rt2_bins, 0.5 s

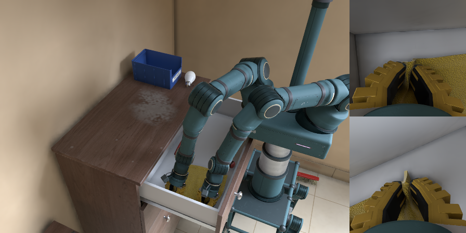R 478 -358 18, 41 -10 -90, -26 -97 -1, 8. L 467 -214 18, 40 -10 -91, -22 -97 1, 7. Camera 1223 6 1173, -69 -33 -65, -43 91 0

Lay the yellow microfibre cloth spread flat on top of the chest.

0 126 128 158 128 128 128 235 126 128 158 128 128 128 234
